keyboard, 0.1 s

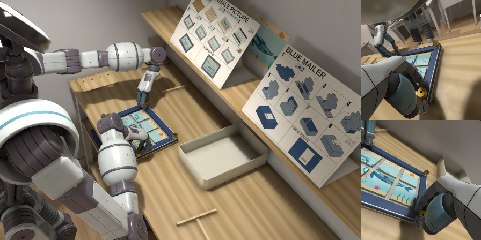R -128 1290 1164, 1 100 0, 91 -1 42, 12, tips 23 42 153, 33 71 153, 9 78 155. L -116 1290 1517, 1 100 -1, 30 0 95, 36, tips 21 -32 153, 33 -89 154, 9 -89 154. Base. Camera 1342, 4 68 73, 100 -5 0

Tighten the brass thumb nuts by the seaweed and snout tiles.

R> x12 thumb -1 -1 1 middle 0 2 1 L> a1 s1 q7 x2 index 0 1 1
